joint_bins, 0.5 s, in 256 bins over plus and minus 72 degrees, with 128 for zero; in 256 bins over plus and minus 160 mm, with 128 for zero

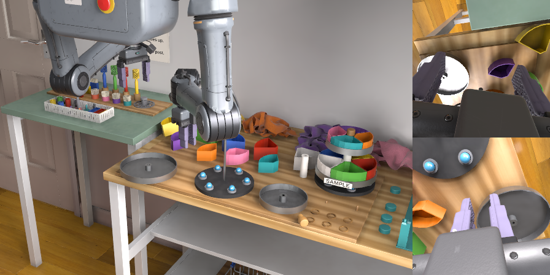R joints -7 10 -47 106 25 -94 131, 285 -47 143, 0 -1 -100, -95 30 0, 24. L joints 4 0 3 108 -1 -112 69, 439 266 257, 0 0 -100, 95 -32 0, 94. Torso joints 756. Base. Camera -1008 -799 830, 81 43 -41, 47 -88 1

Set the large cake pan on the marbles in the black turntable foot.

144 100 129 85 133 141 140 66 128 128 128 128 128 128 128 255 128 128 128 128
